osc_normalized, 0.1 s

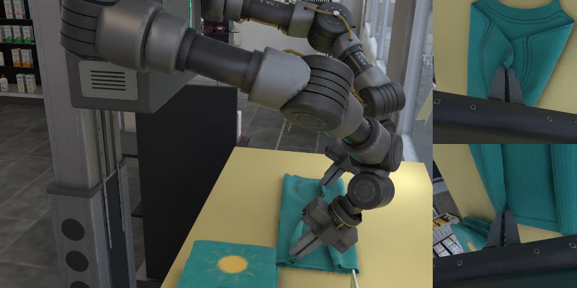R 416 -119 829, -63 0 -77, 77 3 -63, 4. L 462 201 837, -53 0 -85, 84 4 -53, 4. Base. Camera 455 -1006 1432, -22 90 -38, 97 23 0

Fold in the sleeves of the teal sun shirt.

[-0.003, 0.001, 0.008, -0.001, -0.033, 0.000, 0.64, -0.003, -0.003, 0.002, 0.006, -0.022, 0.001, 0.61, 0.000, 0.000, 0.000]
